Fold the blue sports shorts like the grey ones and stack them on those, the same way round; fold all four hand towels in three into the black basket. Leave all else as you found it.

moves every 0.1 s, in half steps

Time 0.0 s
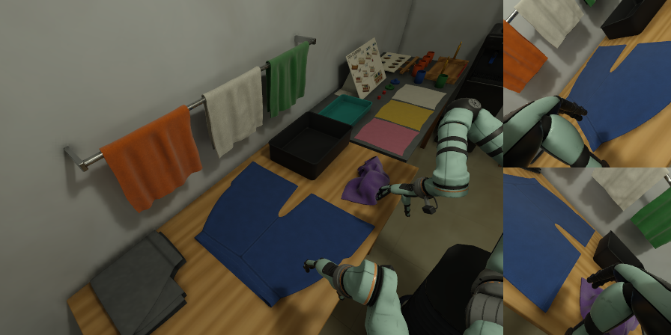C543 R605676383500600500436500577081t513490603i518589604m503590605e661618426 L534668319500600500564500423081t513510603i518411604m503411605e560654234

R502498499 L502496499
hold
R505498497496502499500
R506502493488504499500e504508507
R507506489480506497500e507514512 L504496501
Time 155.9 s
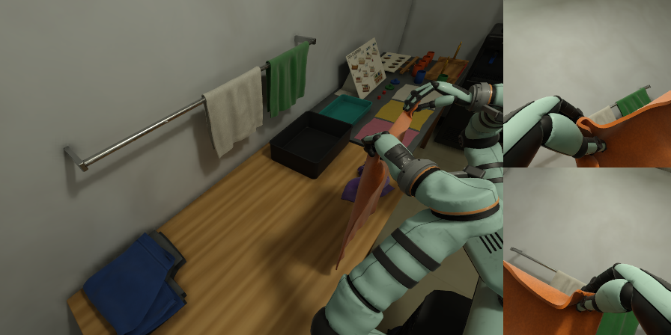C543 R593588389425565510448433553000t512539605i519546606m505550608e669631409 L557588353493566575550567446000t517475606i517463595m504467590e528628279

Le503462422
Le511462426
Le516466432
hold
hold
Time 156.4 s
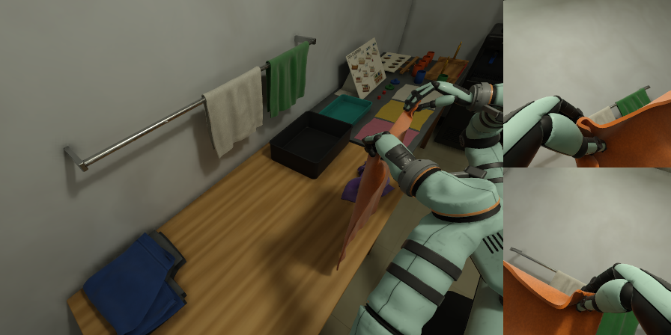C543 R593588388425565510448433553000t512539605i519546606m505550608e669631409 L557588353494566575550567445000t517475606i517463595m504467590e531618262

hold
hold
hold
hold
hold
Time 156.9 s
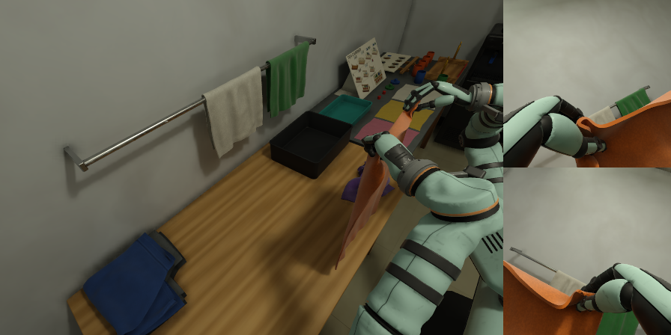C543 R593588389425565510448433553000t512539605i519546606m505550608e669631409 L557588353494566575550567445000t517475606i517463595m504467590e531618262

Re508500500
Re529490493
R503496497e543482486 Le501500496
Re545482485
Re541482484
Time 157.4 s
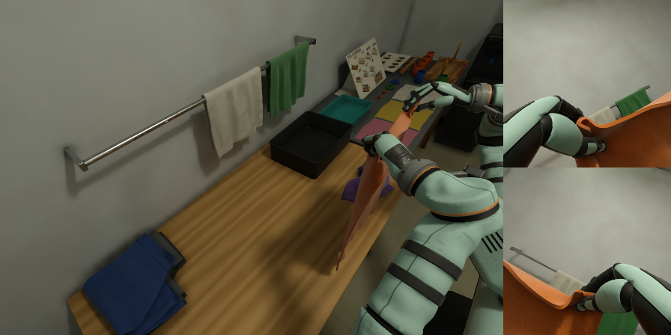C543 R593588388425566510448433553000t512539605i519546606m505550608e677628406 L557588353494566575550567445000t517475606i517463595m504467590e531618261

Re537482483
Re528488487
L499496498
hold
hold
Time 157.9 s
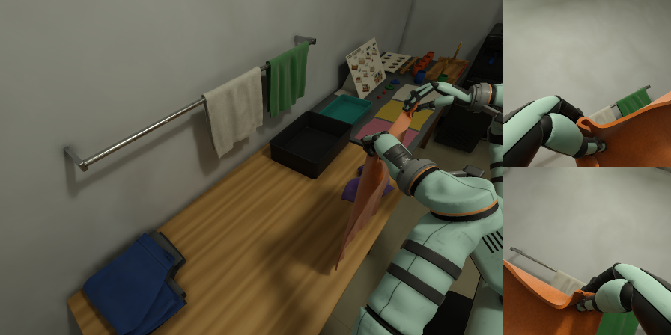C543 R593588389425565510448433553000t512539605i519546606m505550608e683625404 L556588353494566575550567446000t517475606i517463595m504467590e531618261

hold
hold
hold
hold
hold
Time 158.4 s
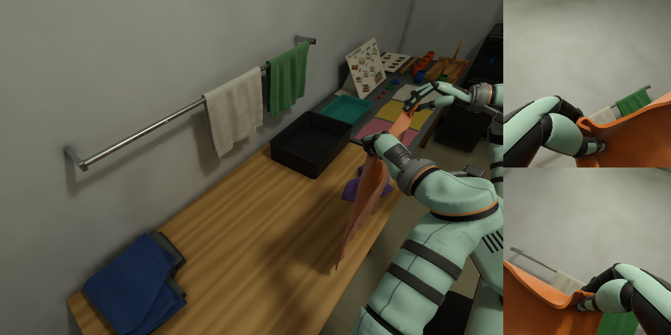C543 R593588389425565510448433553000t512539605i519546606m505550608e683625404 L556588353494566575550567446000t517475606i517463595m504467590e531618261

hold
hold
hold
hold
R493498488 L492500482500498500500
R481502477500498500500 L484504467500496500500
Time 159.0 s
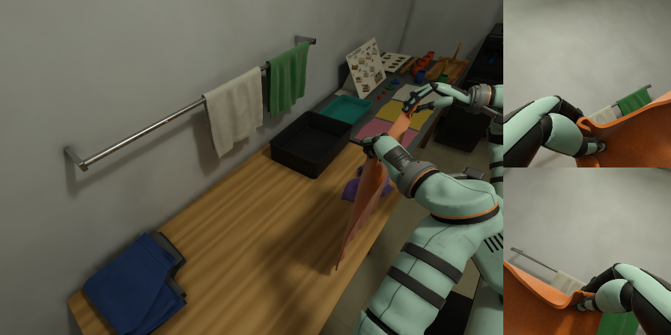C543 R592589387425565510448433553000t512539605i519546606m505550608e683625403 L555589351493566575551567446000t517475606i517463595m504467590e531618260

R470508463500496500500 L473508452500494498500
R465516458500494500500 L469514444500494498500
R468522465500494500500 L469522451500492500500
R473528477500494500500 L474528464498492500500
R478534496497496497500 L479532486497494497500
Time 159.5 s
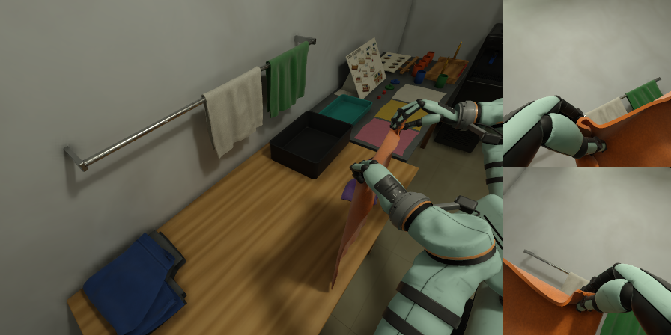C543 R583595379425566506445433550000t512539605i519546606m505549607e677624404 L548596341489566575555567449000t517475606i517463595m504467590e528623248

R480540513495498495500 L478538507495496495500
R474544528495500495500 L472544522495498495500
R469546533495500495500 L463546530495500495500
R467546533495500495500e493518511 L461544529495500495500
R469544533497502495500 L464542528495500497500
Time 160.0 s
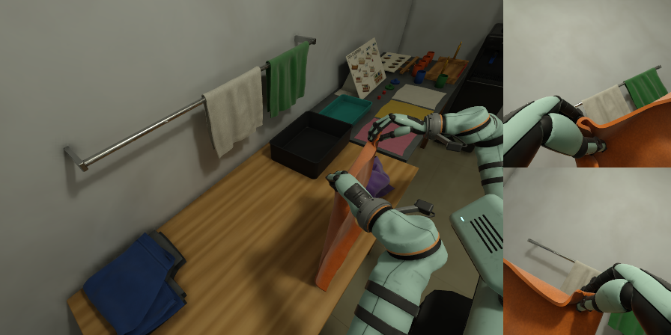C543 R574609386428570502441439553000t512539605i519546606m505549607e675628407 L539609348492569571558562447000t517475606i517464595m504467590e524629248

R471542532497502497500 L466540526497500497500
R471542532497500497500 L466540528497500495500
R469542533497500495500 L464542528497500497500
R466540535497502495500 L464542528497498497500
R467540533497502497500 L461540529497498495500
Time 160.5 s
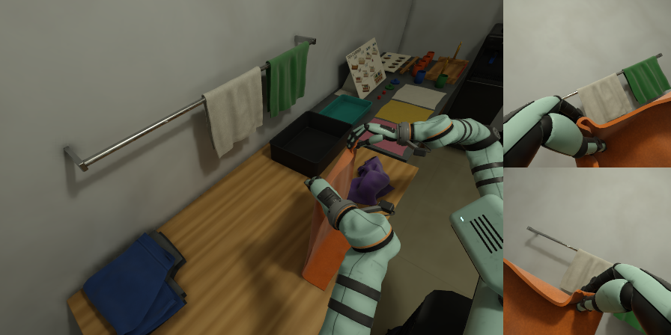C543 R564621395431572500439442555000t512539605i519546606m505549607e671633410 L530621357494572569561557445000t517475606i517464595m504467590e520635251

R469540533495500497500 L461540529497500495500
R469540533 L463540530497500497500
R466540535497502497500 L463538530497500497500
R466540535497502495500 L463540530495500497500
R467540533497500495500 L461540529497498497500e494516517
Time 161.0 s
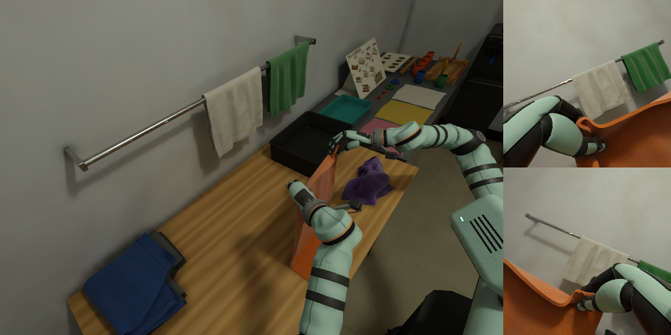C543 R554633404434575497437447557000t512539605i519546606m505549607e666639412 L520633366498575566563553442000t517475606i517464595m504467590e518641256

R469540533497500497500 L462540527497498497500e493518519
R469540533497502497500 L466540528497500497500
R468542535497502497500 L463540530497500495500
R466544535497502497500 L461542529
R464542536497502497500e467518502 L459542531497498497500
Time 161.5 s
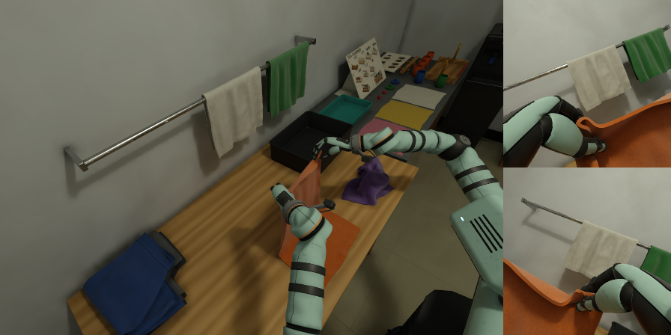C543 R544646413437577494435452559000t512539605i519546606m505549607e659644414 L510646375500577564564549441000t517475606i517464595m504467590e516647262

R461542538499500498500 L458542535
R461542540499500498500 L456542536499500498500
R460542543497502497500 L454544536497500497500
R458544543497502497500 L453544538497498497500
R458544543499502498500 L453542538499498498500
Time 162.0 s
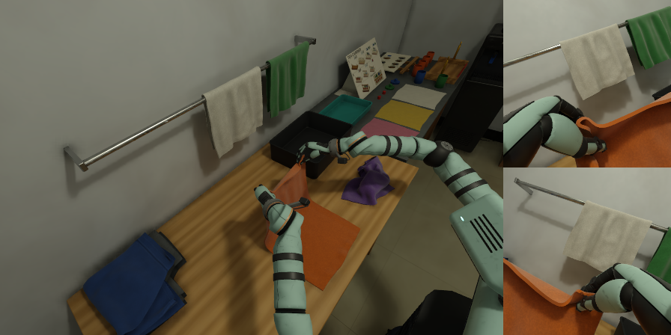C543 R533657423439579491434455560000t512539605i519546606m505549607e649650414 L499657385503579561566545440000t517475606i517464595m504467590e516653272

R460544541499502498500 L456542536499500498500
R461542540499502498500 L458542535497500497500
R464542536499502498500 L459542531
R467542533499502498500 L461542529498498500500
R472542530499502498500 L467542525497498497500
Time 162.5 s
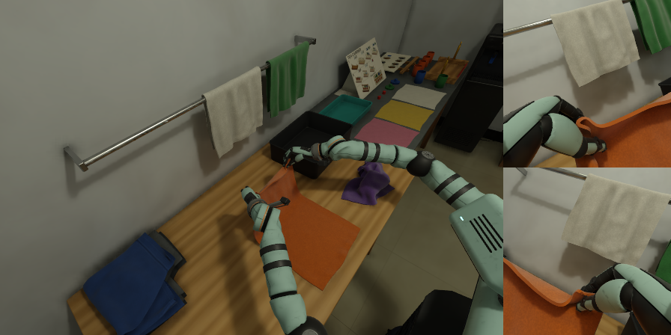C543 R521671434442581489432459561000t512539605i519546606m505549607e636657411 L486671396506580559567541438000t517475606i517464595m504467590e518660284

R477544527497502497500 L474542522
R482542520497502497500 L480542515499498498500
R490542514499502498500 L485542509497498497500
R501540504 L496542499498500500500e505518514
R512540495504500501500e507518506 L507542489501500502500
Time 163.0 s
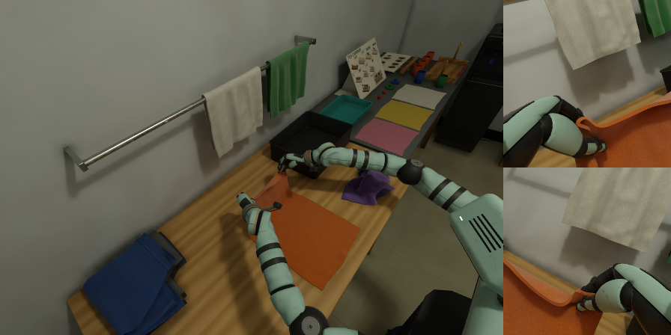C543 R517684438443581488432462562000t512539605i519546606m505549607e629664408 L482684400507581558568538438000t517475606i517464595m504467590e520665291

R528542478505500503500 L523540475505498505500
R542540465505502505500 L537540460504498507500
R548538459505502505500 L543540453504500507500
R548538459507500506500 L544538456507500506500
R547536461506500508500 L544536458507500506500
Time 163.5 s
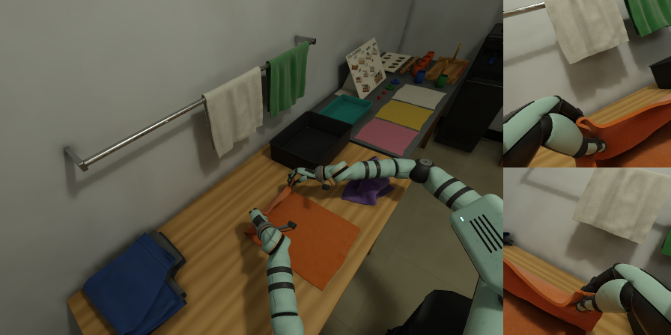C543 R527695429439579493434454560000t512539605i519546606m505549607e643670414 L493695391502578562566546441000t517475606i517464595m504467590e515673276

R547532462504500507500 L542532457506502508500
R544526464505500505500 L540528459504502507500
R542522465505500505500 L537522462505500505500
R534516474505500505500 L531516469505500503500
R523510481503500505500 L522510479503500503500
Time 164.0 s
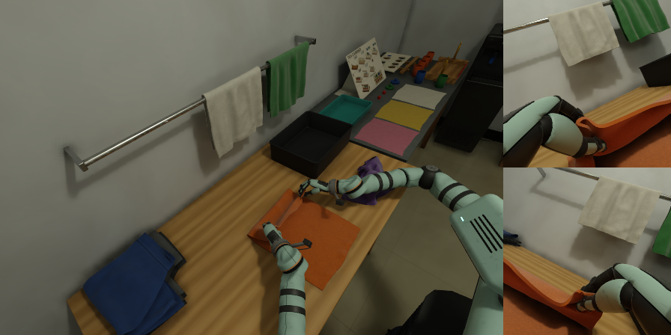C543 R537702420434575497437448557000t512539605i519546606m505549607e654682416 L502702382498575566563552443000t517475606i517464595m504467590e515685265

R515502491 L509504488501500502500
hold
hold
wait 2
R505498497 L502498492
R508502494502500500500 L505502489
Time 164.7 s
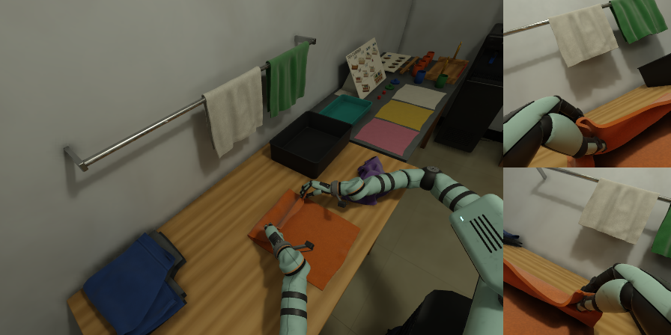C543 R538702419434575497437447557000t512539605i519546606m505549607e656683416 L503702381497575566563553443000t517475606i517464595m504467590e515686264

R511506490 L508506486501500502500
R513508489501500502500 L510508484
R516510486 L511510482501500502500
R517512484501502502500 L513510483
R514510485e506514500 L511510482501500502500e501508488
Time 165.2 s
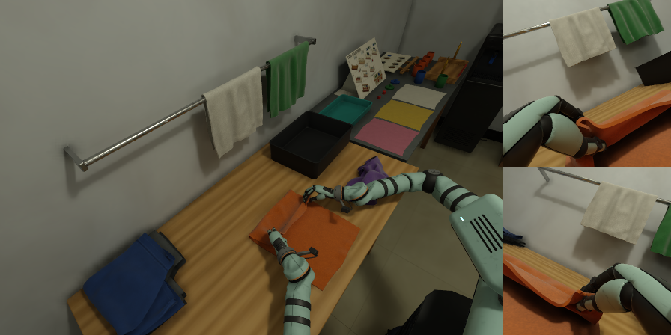C543 R541706415433574498438445557000t512539605i519546606m505549607e659688416 L506706377496574567562554443000t517475606i517464595m504467590e515690260

R514510487502500500500 L511508482
R511506490502500500500 L510508486
R508502492 L506504491
L501500494
R504498499 L501498496
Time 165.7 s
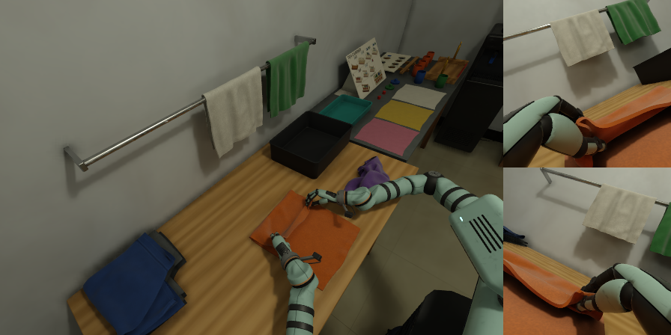C543 R543708413432574498438445556000t512539605i519546606m505549607e660690416 L508708375496573568561555444000t517475606i517464595m504467590e515691258

hold
hold
Rt505532483i496478489 Lt495499498i501490508m499483514
R502494500t503520490i497486493m499491494 L499494496t494505497i501472511m499474515
R502494500499500498500t501498498i498502498m498503497 L499492496499500498500t494509497i501465510m498468514
R502492500497500497500t501482500i499515500m499510498 L500492498497500497500i500477504m499482505
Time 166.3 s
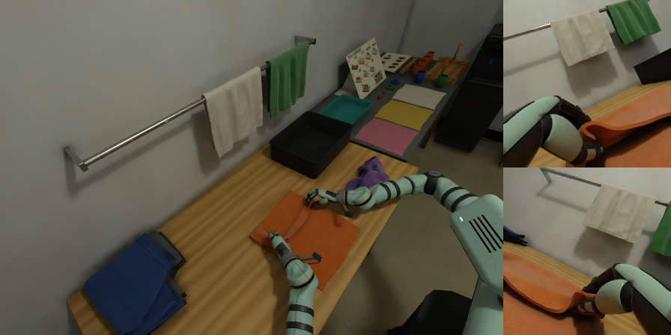C543 R543708413433574498438446556000t510538604i517548606m504550606e660689416 L508708374496574567562555443024t512478604i518440606m503443605e515691258

R502492500497500497500t504482500i500514500m500512499 L500492498497500497500t500505500i500497499m500495500
R502492500497500497500t503478500i500514500m500511500 L502490499497500497500t501501501i500507499
R502492499497500497500t501489500i500509499m500507499 L502492499497500497500m501503499
R502492499499500498500t499495500i500506499 L500492498497500497500
R500492498499500498500t499500500m501501499 L500492500499500498500
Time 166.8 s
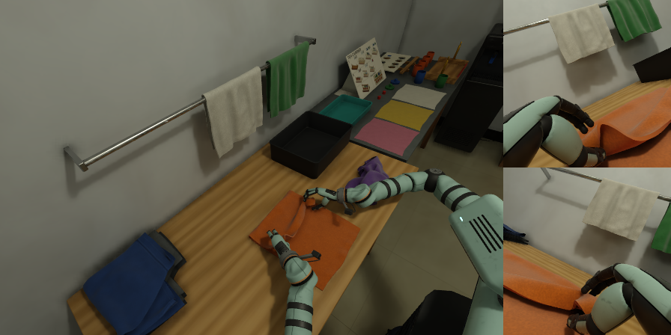C543 R543707413435576496436449558035t513517604i518564605m503565605e660686417 L508706374499576565563551442031t512483604i518439606m504439605e515687258

R500494498499500498500m501499500
Ri500501500m501497500 L502496499
Ri500500501m500496500
Ri500499501m500496500
Ri500498501m500496500
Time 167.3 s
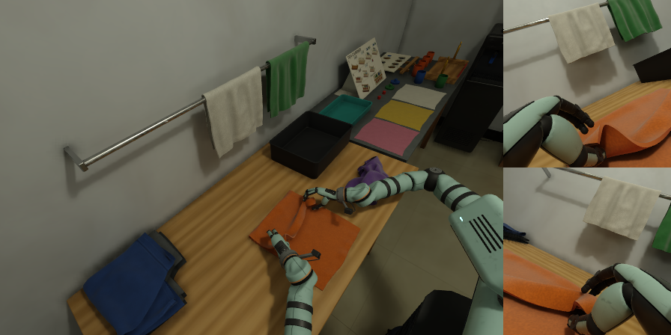C543 R543706413436577495436450558034t513517604i518564605m503563605e660685417 L508706374499576565564550442031t512482604i518439606m504439605e514687258

Rm500497500
Ri500498500m500497500
R504498501 L502496500
L501496502
Ri500499500
hold
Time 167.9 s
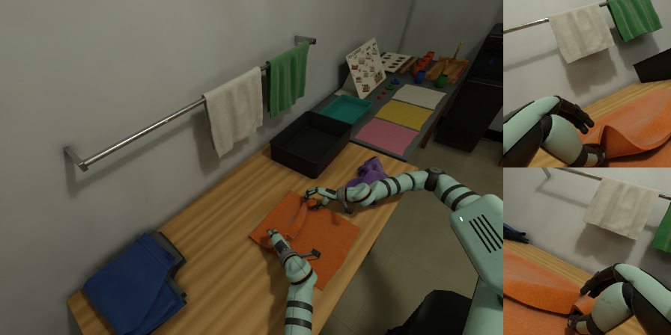C543 R543707413436577495436450558030t513517604i518561605m503560605e660685417 L508706375499576565564550442031t512482604i518439606m504439605e514687259

Rm500501500
Ri499500500
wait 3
Rm500501500
R504496499 L502498499498500500500
R509496498 L502496492
R517494498500502498500 L504496483498498500500
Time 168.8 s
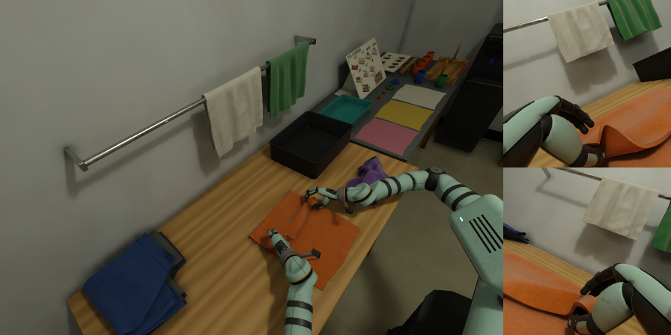C543 R544706413436577495436450558031t513517604i517561605m503561605e661685417 L508706374499577564564550441031t512482604i518439606m504439605e514687258

R525494498499502496500 L507494473498498500500
R532492496499500496500 L506492469496498499500
R535490492501502496500i501500500 L509492465494498499500
R534490488500502494500 L513492464494498500500
R531488483499502489500m501500500 L517490467490498499500
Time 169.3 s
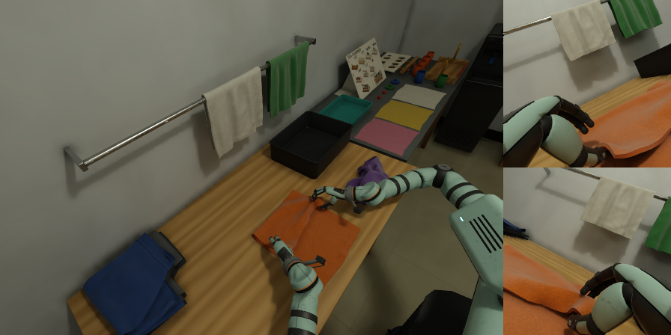C543 R552705412439579496435453559031t513517604i518561605m503561605e667682418 L510705366498579561565547441031t512482604i518439606m504439605e514684251

R528486480500504484500 L518490470484496498500
R526486478501504482500e497464503 L520486472482496497500e496462499
R526484478499504481500 L520484472482496497500
R528480478499506481500 L522482471480496497500
R526480478499504481500 L523480473480496497500
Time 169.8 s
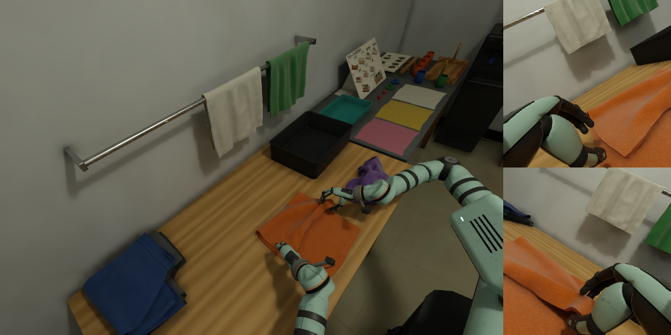C543 R560702407453588498431464563031t513517604i518561605m504561605e668673419 L515702357498588547569536437031t512482604i518439606m504439605e513675249

R524480477501504482500i499500499m499500500 L523478475482496497500
R522482479500504484500 L522480479484496498500
R517484482499502487500i499501500 L519484484488496499500
R511488488500502492500 L513488489492498500500
R508492494i500500501
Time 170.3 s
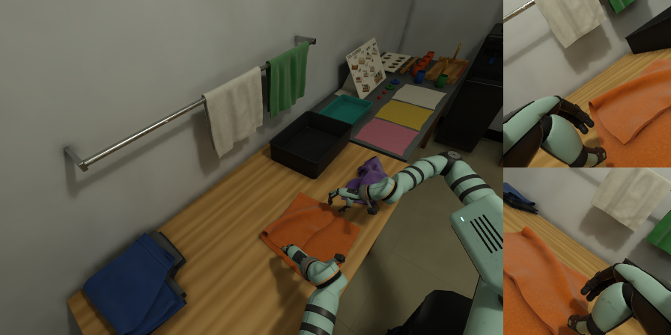C543 R565699402464593499429473565031t513517604i517561605m503561605e666667419 L520699352498593536571527435031t512482604i518439606m504439605e513669250

R503496497500500498500 L502496499498500500500
L502496499
hold
Rt500497500i500504500m500503500 L502496500t501503500i500497500m500497500
R500496500501498496500 L504496507496502501500t501504500m500496500
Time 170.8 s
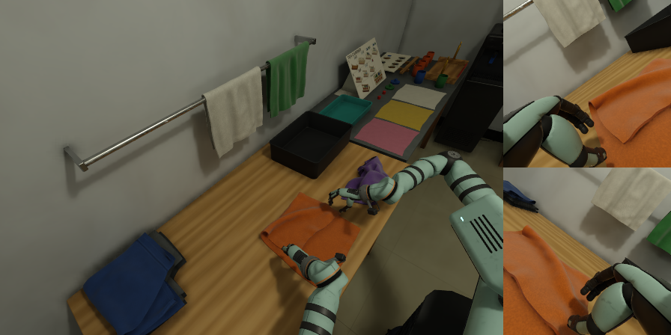C543 R566699402466594499428474565034t512516604i517563606m503563605e666667419 L520698352498594534571525435033t513484604i518437606m504438606e513668251

R500496500500496492500t500497500 L506498518492504500500
R500498500501494488500 L508500527489506501500
R500502500502492486500 L508500533485508502500
R500504498503492482500 L510504534481510501500
R500508498503490480500 L510506534481510501500
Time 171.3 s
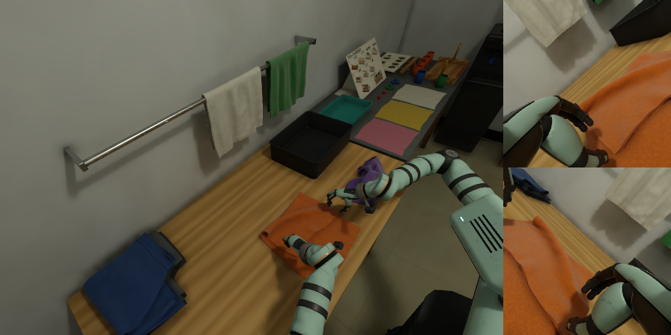C543 R566700402480598499421484559038t512514604i517565606m503564605e663665418 L522700360499598520566516427038t513486604i518436606m504435606e513668262

R498508500503490482500 L509508531481510501500
R498510500503490482500 L508510527481510501500
R499514498503490480500 L507514520481510501500
R498514500504492483500 L507514514483508502500
R498516500503494488500 L506516510489506501500
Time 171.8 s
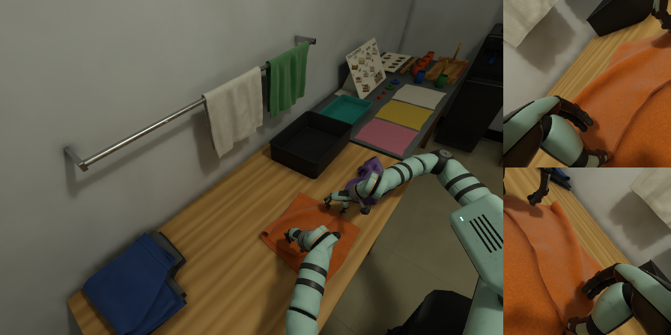C543 R565704402495600500415496552038t512514604i517565606m503564605e657664418 L523704366499600504560504420038t513486604i518436606m504435606e515667274

R500520498502496492500 L505518505494504500500
R500522498 L501522502
R500522498 L502524500
R500520498 L502520499
R500512498 L502512499
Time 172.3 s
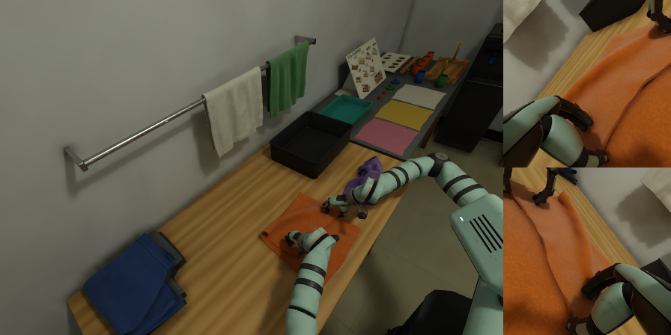C543 R565711402499600501414499550038t512514604i517565606m503564605e656667418 L524711367499600501558501419038t513486604i518436606m504435606e515671276

L502504499
R502500499
hold
hold
R500498500t500504500i500496500m500497500 L500498500t500496500i500505500m500504500
Rt500506500i500494500m500495500 Lt500494500i500506500m500505500
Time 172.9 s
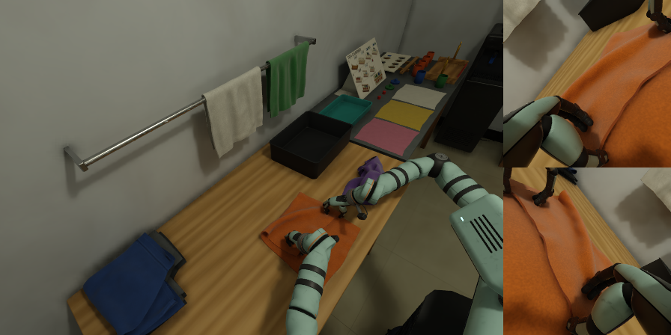C543 R565711403499600501414498551037t512515604i517564606m503564605e656668418 L524712367499600501558502419037t513486604i518437606m504436605e515671276

R498498500 L500496502i500506500m500505500
R498498500t500504500i500494500m500495500 L500496502t500495500i500507500m500506500
R498498500t500504500i500494500m500495500 Lt500496500i500507500m500505500
R500498500i500494499 L500498500t500496500i500507500m500506500
R500498500t500504500i500493499m500495500 Lt500496500i500508499m500506500
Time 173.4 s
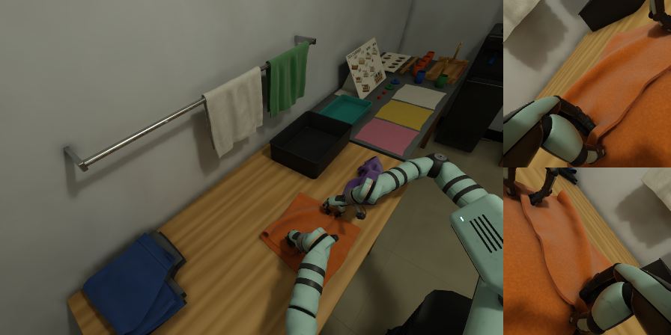C543 R564711403499600501414498551022t513522604i517556606m503556605e655668418 L523712368499600501558502419021t513478605i518446606m504444606e515671276

R498498501t500504500i500494500m500496500 L500496502t499496500i500508499m500506500
Rt500504500m500496500 Lt499496500i500507500m500506500
R500498500t500504500i500495500m500496500 L500498500t500495500i500506500m500506500
R500498500t500504500i500493499m500496500 L500498500t500495500i500507500m500506500
Rt500504500m500496500 L500498500t500495500i500508498m500506499
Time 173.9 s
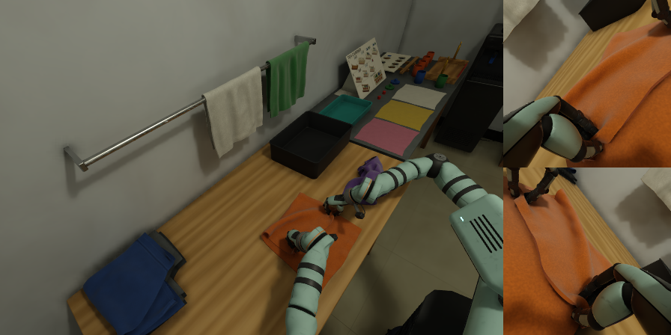C543 R564711403499600501414498551011t513527604i517550606m503551605e655668418 L523712368499600501558501419007t513473605i518454606m504452606e515671277

R500498498t500505500i500494500m500496500 L500496500t500494500m500506499
Rt500505500i500495500m500496500 Lt500493499m500506499
R500498498t500506500i500493499m500495500 Lt500497499i499503499m500505500
Rt500507499i500492498m500495500 Lt500494499i499504499m500501500
Rt500504499i500496499m500495500 Lt501483494i498511495m500503497
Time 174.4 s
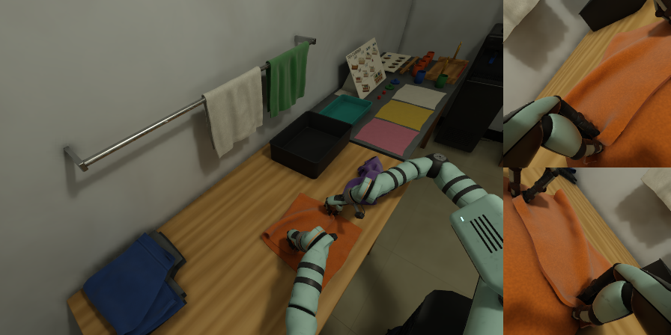C543 R564711404499600501414498551004t512528606i518545606m503545606e655668417 L523711369499600501558501419002t512473606i519458605m504459606e515671277

Rm500494500 Lt503471488i497518491m500506495
Rm500494499 Lt504465482i495522487m501510494
Rt501513496i499492497m501497498 Lt505466483i494521488m501509495
Rt502525491i498484493m501494496
Rt504535484i497478489m501491494
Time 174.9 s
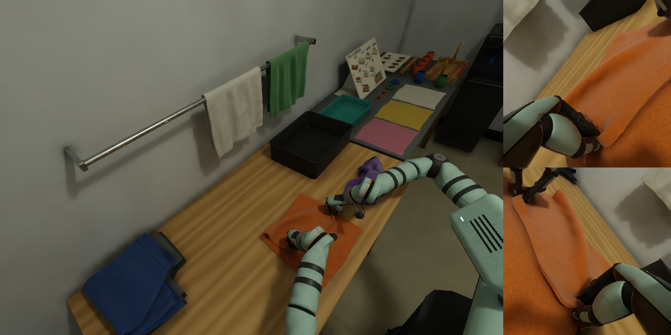C543 R564711404499600501414498551002t513528606i519543606m503543606e655668417 L523711369499600501558501419000t511470605i519459605m502459605e515671277

Rt504537482i497477488m501489494 Lm502509495
hold
hold
R498490501 L498490500
R493478504i497477488 L494478500
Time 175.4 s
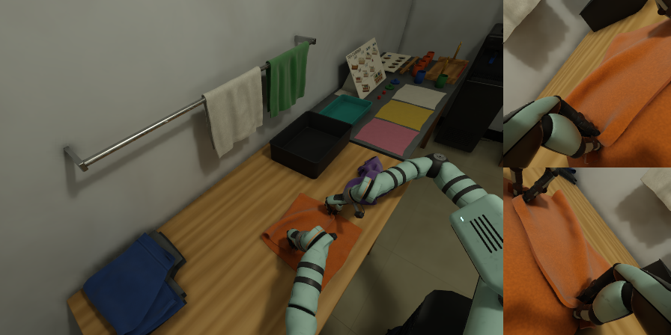C543 R563710404499600501414499551001t512529606i518543606m502542606e654668417 L522710369499600501558501419000t512470605i519459605m505459605e515671277

R486466507 L487466503
R481458512 L483458504
R476456514501500502500 L478456505502500500500
R473456516 L475458508503500503500
R470460519503500505500 L473460510505500503500
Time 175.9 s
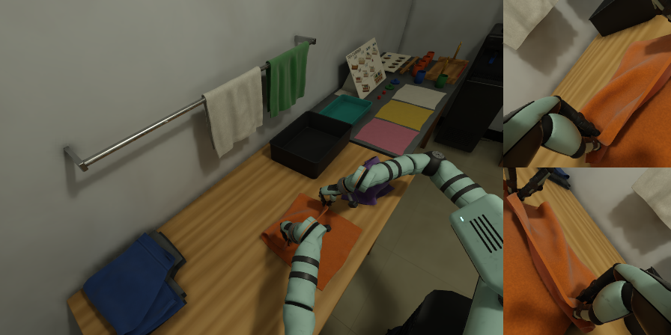C543 R556700408498600502414497550001t512529606i518543606m502542606e650664416 L516700371498600503558503419000t512469605i519459605m505459605e515667278

R467460523504500507500 L470460513505500503500
R464462526504500507500 L467462514505500505500
R462464525504500507500 L467464516507500506500
R462468527504500507500 L466468520507500506500
R461472529504500507500 L463472522507500506500
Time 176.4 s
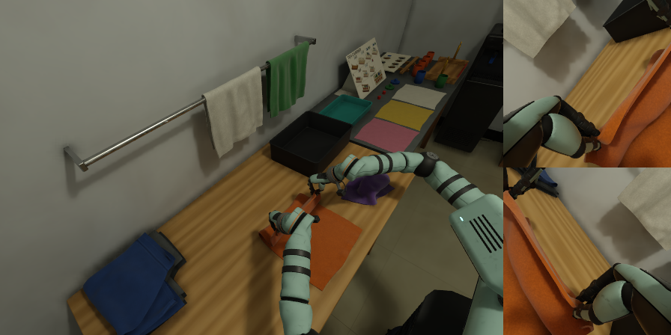C543 R545691416492600505414491550001t512530606i518543606m501543606e643662414 L506691376494600508558510419000t512469605i519459605m505459605e516664280

R461476529504500507500 L465476522507500504500
R461480531506500508500 L463480524507498504500
R458484537506502508500 L461484529507498506500
R453486539504502507500i497476487 L456486534507498506500
R450488543504502507500 L451486539505498505500
